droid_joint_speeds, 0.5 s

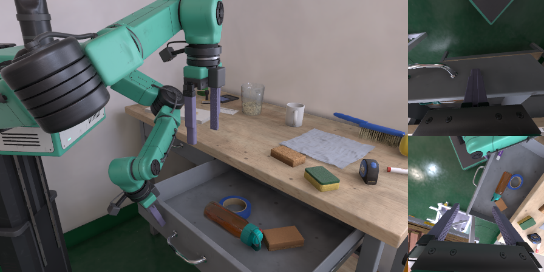R joints 105 37 -80 110 109 -103 103, 426 -81 416, 0 0 -100, 45 89 0, 80. L joints 59 18 -106 105 -140 94 -37, 282 51 65, 28 29 -92, -72 70 0, 0. Torso joints 833. Camera 479 -656 648, -8 92 -39, 100 9 -1

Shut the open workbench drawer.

[0.00, 0.00, 0.00, -0.01, 0.00, 0.00, 0.00, 0.00, 0.14, 0.16, -0.09, -0.05, -0.08, -0.05, -0.12, 1.00, 0.000]
